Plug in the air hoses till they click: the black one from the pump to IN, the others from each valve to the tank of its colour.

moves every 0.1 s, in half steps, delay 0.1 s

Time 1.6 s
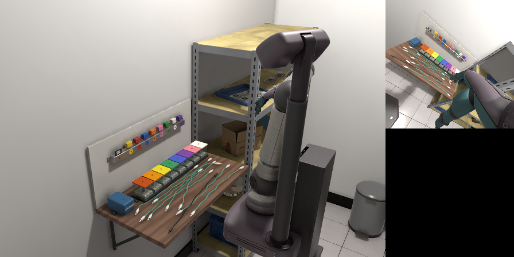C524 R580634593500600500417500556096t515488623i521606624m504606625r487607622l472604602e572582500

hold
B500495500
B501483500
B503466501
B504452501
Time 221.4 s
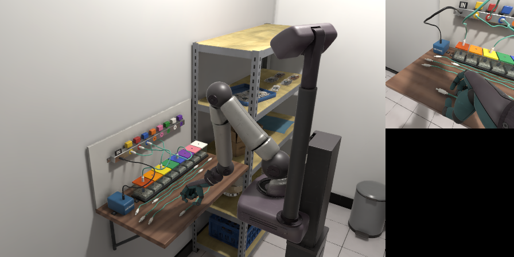C524 R495736572475589461415499553012t517528606i517566608m506544574r490540566l478539560e524605570

hold
hold
R500498500
hold
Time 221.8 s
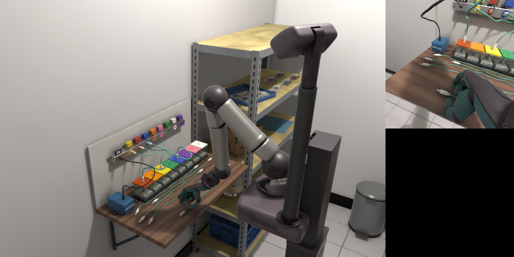C524 R493738572475589461416500555012t517528606i517566608m506544574r490540566l478539560e521608570

R498502499
R485518494
R471536491499500502500
R469548490
R477550492
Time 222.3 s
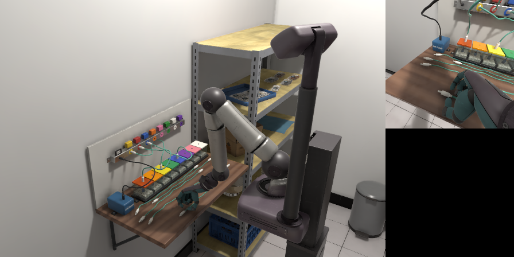C524 R490741571474588461416500555012t517528606i517566608m506544574r490540566l478539560e519610570

R490538494
hold
hold
hold
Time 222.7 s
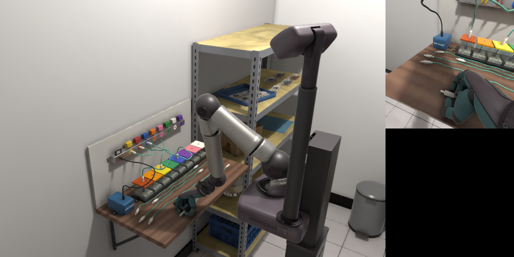C524 R487747570474588460416500555012t517528606i517566608m506544574r490540566l478539560e514617571

hold
Rt500505500i500495500
hold
R503504499
Ri501495500
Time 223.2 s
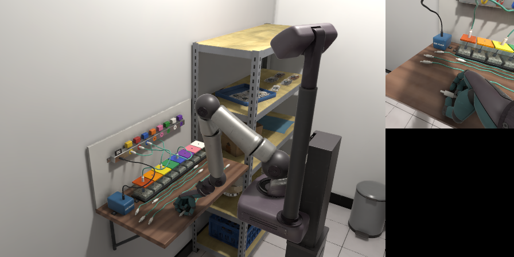C524 R487747570474588461416500555007t518531606i518563607m506544574r490540566l478539560e514617571

hold
Rt499502501i500496501
Rt499502501i500496501
Ri500496501
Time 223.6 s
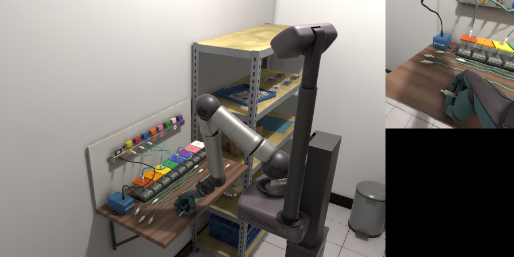C524 R487747570474588461416500555003t518533606i519558607m506544574r490540566l478539560e514617571

Rt500504498i501495497m500500499r500500499l501500499
Rt501510494i502490493m500500497r500500497l501500497
Rt502515491i503486490
Rt501516491i503485491m500500497r500500497l501500497
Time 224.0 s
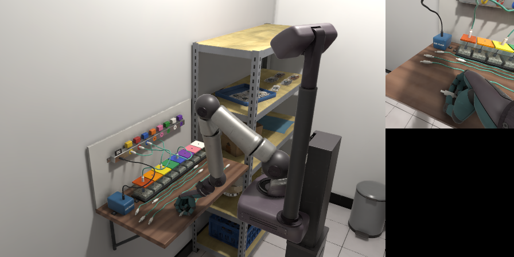C524 R487747570474588461416500555000t518535605i519556607m506544573r490540565l479539558e513617571

Rt501516492m500500497r500500497l500500498
Rm500500497r500500497l500500498
Rm500500497r500500497l500500498
hold
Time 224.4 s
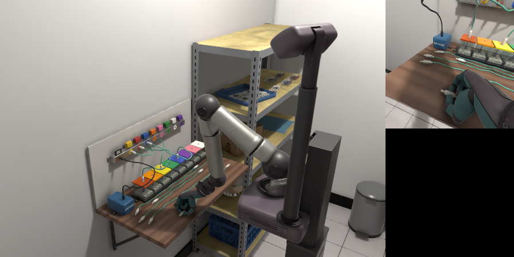C524 R487747570474588461416500555000t518536605i519556607m506544569r490540561l479539555e513617571

R503498499m500500497r500501497l500501498
R505484498
R505464498498504499500m500500497l500501498e523464483
R504438505495514497500t502513493i503487492m500501497r499501498e548432472
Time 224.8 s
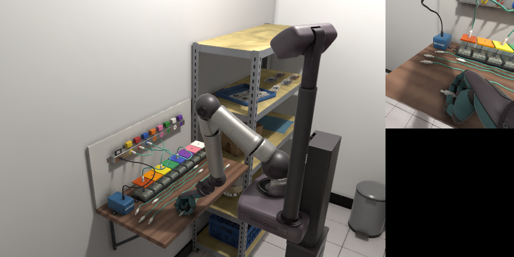C524 R487746570474588461416500555000t517536605i519556607m506544565r490541558l479540553e514617571

R500414512491528495500t501509496i501491495l500501498e574406461
R494394519488540493500t501506497i501493496
R489378524485546494500r500502499l500501499
R485366526483548493500
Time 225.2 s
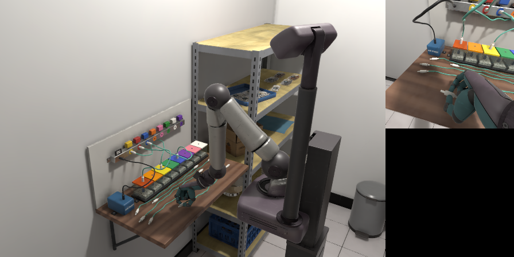C524 R487734572471587461425505566000t518535606i519556607m506545563r490542556l478541551e523605566

R487360527482550495500t501508496
R487356527481550494500t501509495i502491495
R489354524481550494500t501511494i502489494
R489352524481550494500t502513494i503488493
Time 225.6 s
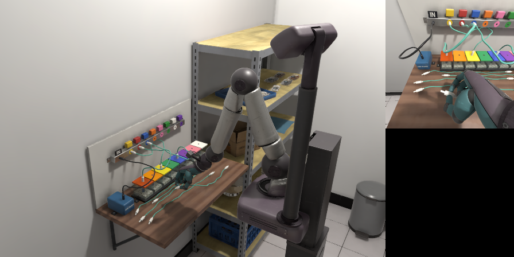C524 R484713575463584461445514582000t518535605i519556607m506545563r490543556l478542550e546588558

R490350522481550494500t502514492i503487491
R493348521481548494500t502516491i503485490
R491346520481546494500
R492346518481544494500
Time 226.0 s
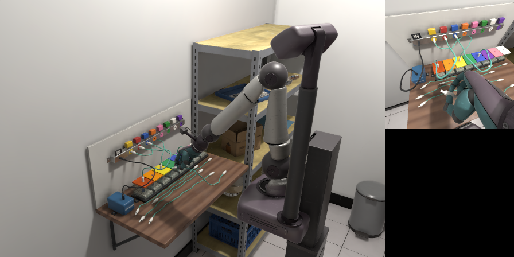C524 R481690579456582463468524592000t518535606i519556607m506545563r490543556l478542550e570580551

R490346517480542495500
R490348517480540495500
R491348520480538495500
R491348520480536495500
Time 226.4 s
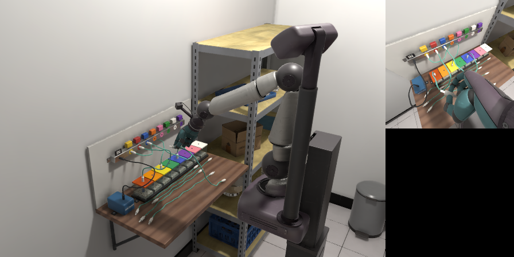C524 R479667582450579466490534594000t517536606i519556607m506545563r490543556l478542550e584580544

R491348520480534495500
R490346522479530497500
R488346521479528497500
R488348521479526497500
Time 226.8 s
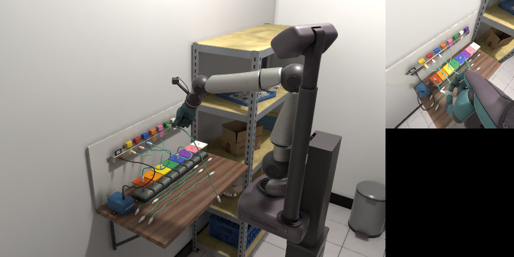C524 R477644585445577467507544590000t517536606i520556607m506545563r490543556l478542550e587580542

R487348523480524495500
R488350530480522495500
R485366540481520496500
R482430556481518496500
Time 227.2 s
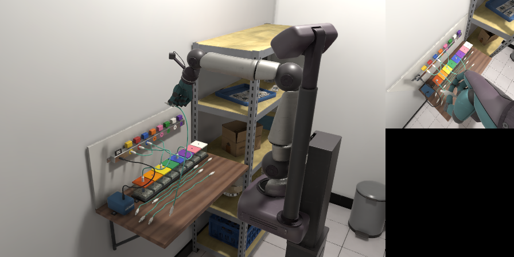C524 R475621589443574466519553583000t517536606i520556607m506545563r490543556l478542550e582580545

R481506570480516495500
R483576575480514495500
R488614571480512495500
R491634566480510495500t503514492i502487492
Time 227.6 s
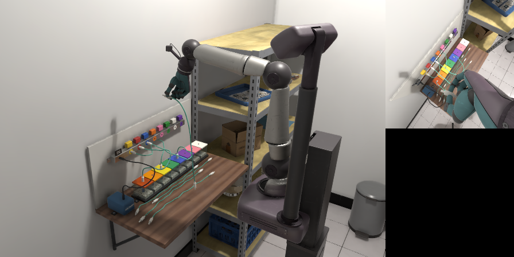C524 R472621599441572463527560575000t517536606i520556607m506545563r490543556l478542550e573580551

R493640562481510494500t502509495i501491495m500501499
R492640564481510494500t502507496i501493496
R490638568483508493500t502506497i501494497
R488636574483508493500
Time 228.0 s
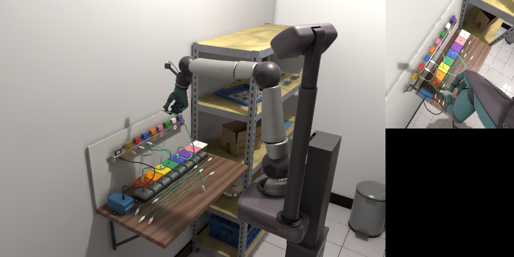C524 R470641608442570459533567567001t518535606i519556607m506546562r490543556l478542550e566582557

R488632578483506493500t501507497m500499501
R487630584
R485624588493504496500
R485622592
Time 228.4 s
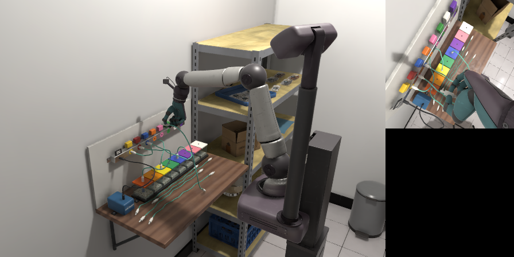C524 R467662620443569455537571560000t518535606i519556608m506545563r490543556l478542550e556586567

R481618595t501509496i501492496
R479616598t501508496i501493496
R478614596t501509496i501492495
R478598584t501510495i502490494
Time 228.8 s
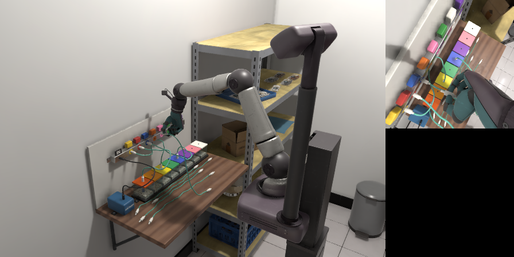C524 R464680634443569455538571559000t518535606i519556608m506545563r490543556l478542550e546594579

R478578568t502512494i503489493
R476552551t502514492i503488492
R474534538502500501500t501509495i502491495
R479518525t501507497i501494497
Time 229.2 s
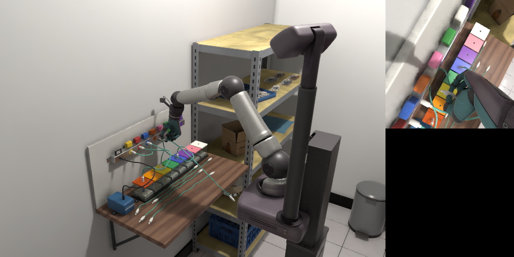C524 R460692645443569455539571559000t518535606i519556607m506545563r490543556l478542550e539604590

hold
hold
Ri501493496
hold
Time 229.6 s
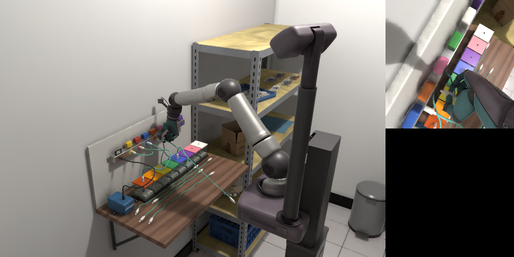C524 R458694647443569455538570560000t518535606i519556608m506545563r490543556l478542550e536608592

hold
hold
hold
hold
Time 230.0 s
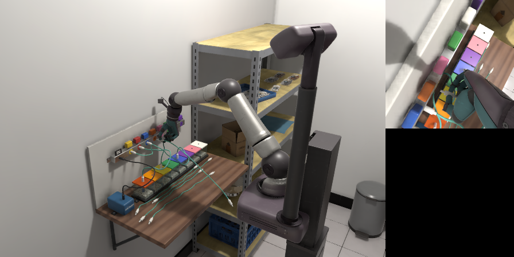C524 R457694647443569455538570560000t518535606i519556608m506545563r490543556l478542550e536608592

hold
hold
R498498499501506503500
R495500502501514503500
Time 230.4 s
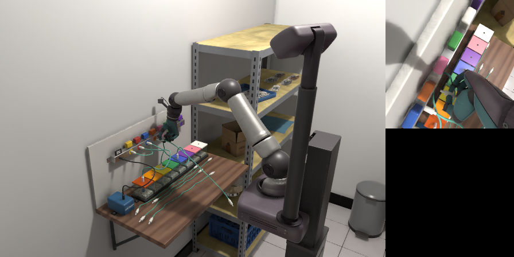C524 R457694647443569455538570560000t518535606i519556608m506545563r490543556l478542550e536608592

R492500502503520504500
R489500503503522504500
R491500504
R491500504501510503500
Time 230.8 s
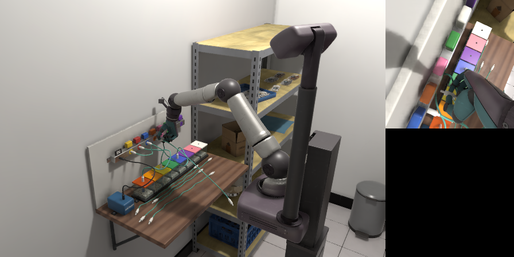C524 R456694648438568461542571557000t518535606i519556608m506545563r490543556l478542550e536607591

R493500505
R493498505
R493498505
R493498505
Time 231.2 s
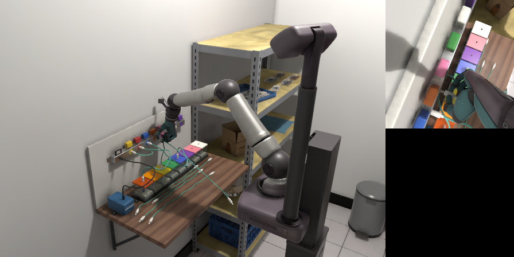C524 R454694649436568463544571555000t518535606i519556608m506545563r490543556l478542550e535608591

R493500505
R492500507
Rt502508496i502492495
R494498503t502510495i502490494
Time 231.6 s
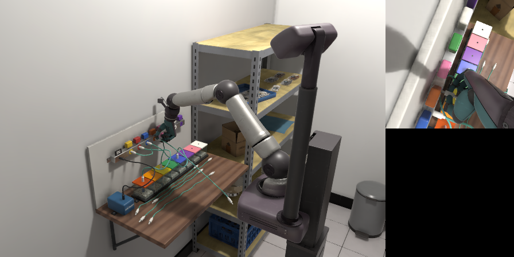C524 R453694650436568463544571555000t517535606i519556608m506545563r490543556l478542550e534609591

Rt502512494i502489493
Rt503513493i503487492
Rt503515492i502486491
Rt503515491i500485489
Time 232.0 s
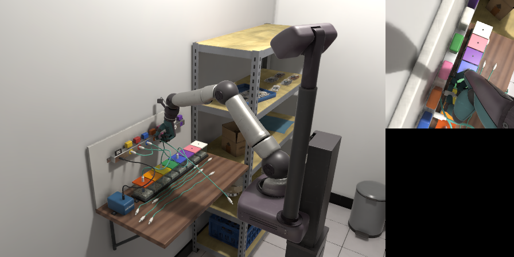C524 R453694650436568463544571555000t517536606i520556607m506545563r490543556l478542550e534610592

Ri503485490
hold
Rt504516491
R500498500499502497500t504519489i504482488
R500498500498506495500t504519488i504482487
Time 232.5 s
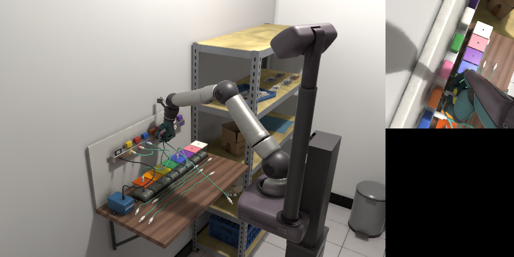C524 R453694650436568463544571555000t517536605i519556607m506545563r490543556l478542550e534609592

R497498501497506494500t504520488i504481487
R494498503
R491496509
R488494509
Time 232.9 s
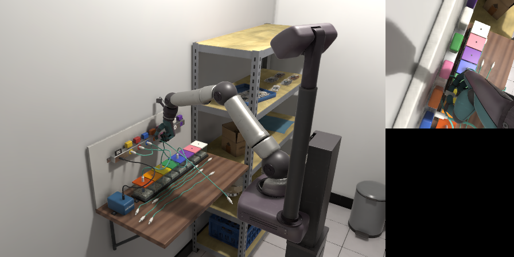C524 R452694650437569464547570553000t516536605i519556608m506545563r490543556l478542550e532610591

R484494512
R482492511
R482492511
hold
